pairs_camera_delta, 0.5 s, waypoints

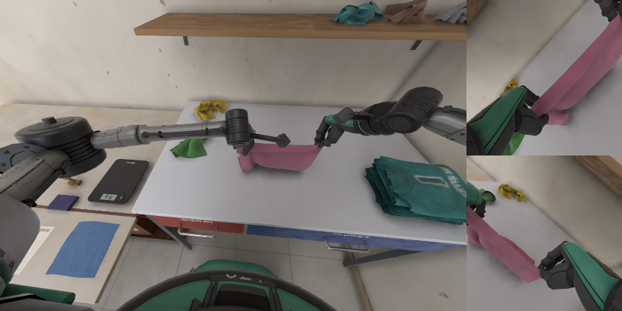R 274 -34 485, -7 64 77, -8 -77 64, 0, tips 14 49 121, 21 56 126, 4 54 125, -13 48 122, -27 51 109. L 44 -7 541, -3 64 77, -26 74 -62, 0, tips 14 -47 121, 19 -56 125, 4 -55 124, -13 -51 122, -27 -54 109. Base. Head 6 46. Camera 1354, -1 -65 -76

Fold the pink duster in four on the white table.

R: position x=-7 y=+108 z=+10 rotation rx=-0.3 ry=+2.0 rz=-1.6 thumb thumb_x=+4 thumb_y=+21 thumb_z=-11 index index_x=-1 index_y=-19 index_z=-8 middle middle_x=+0 middle_y=-7 middle_z=-4 ring ring_x=+0 ring_y=+0 ring_z=+0 little little_x=+0 little_y=+0 little_z=+0 | L: position x=-4 y=+79 z=+22 rotation rx=-0.8 ry=+1.0 rz=-0.9 thumb thumb_x=+5 thumb_y=-20 thumb_z=-11 index index_x=+1 index_y=+16 index_z=-7 middle middle_x=+0 middle_y=+6 middle_z=-3 ring ring_x=+0 ring_y=+0 ring_z=+0 little little_x=+0 little_y=-1 little_z=+0 | base forward=+0 left=+0 turn_left=+0.0
